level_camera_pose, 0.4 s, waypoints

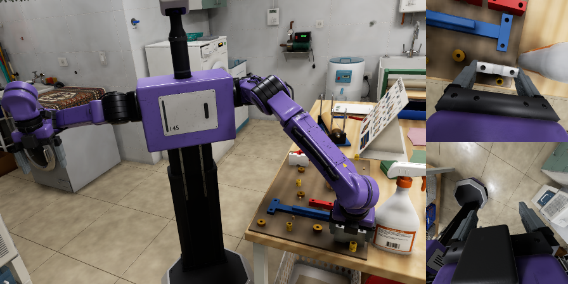R -539 391 779, 0 100 0, -98 0 -19, 94. L 337 611 656, 18 92 36, 90 0 -44, 80. Base. Camera 661, -4 42 91, 100 9 0
R365598445500600500402500481094 L584653414518592536590500456080 B500500500

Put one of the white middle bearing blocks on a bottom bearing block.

L584646414517592536590500456071
